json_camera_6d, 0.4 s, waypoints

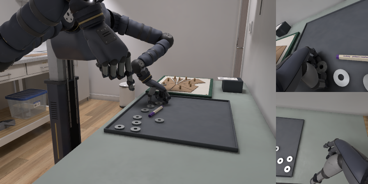R -59 -44 588, -8 67 74, 74 53 -41, 72, tips 15 -12 123, 15 106 124, 6 44 75, -10 40 66, -21 39 60. L 104 67 1153, 1 100 8, -99 2 -11, 21, tips 16 -21 106, 17 -71 107, 7 -43 72, -10 -40 64, -21 -39 58. Base. Camera 363, 0 -97 -26
{"right": {"position": [-0.059, -0.044, 0.588], "rotation": [0.665, -0.514, 0.541, 0.742, 0.533, -0.406], "gripper": 0.072, "thumb": [0.015, -0.012, 0.123], "index": [0.015, 0.106, 0.124], "middle": [0.006, 0.044, 0.075], "ring": [-0.010, 0.040, 0.066], "little": [-0.021, 0.039, 0.060]}, "left": {"position": [0.104, 0.067, 1.153], "rotation": [0.109, 0.081, -0.991, -0.994, 0.019, -0.108], "gripper": 0.021, "thumb": [0.016, -0.021, 0.106], "index": [0.017, -0.071, 0.107], "middle": [0.007, -0.043, 0.072], "ring": [-0.010, -0.040, 0.064], "little": [-0.021, -0.039, 0.058]}, "base": [0.000, 0.000, 0.000]}

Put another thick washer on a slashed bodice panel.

{"right": {"position": [-0.060, -0.044, 0.588], "rotation": [0.672, -0.510, 0.538, 0.737, 0.536, -0.412], "gripper": 0.072, "thumb": [0.015, -0.012, 0.123], "index": [0.016, 0.106, 0.124], "middle": [0.006, 0.043, 0.075], "ring": [-0.010, 0.040, 0.066], "little": [-0.021, 0.039, 0.060]}, "left": {"position": [0.107, 0.026, 1.145], "rotation": [0.109, 0.080, -0.991, -0.994, 0.021, -0.108], "gripper": 0.005, "thumb": [0.016, -0.025, 0.105], "index": [0.018, -0.066, 0.106], "middle": [0.007, -0.043, 0.067], "ring": [-0.010, -0.040, 0.059], "little": [-0.021, -0.039, 0.054]}, "base": [0.000, 0.000, -0.001]}
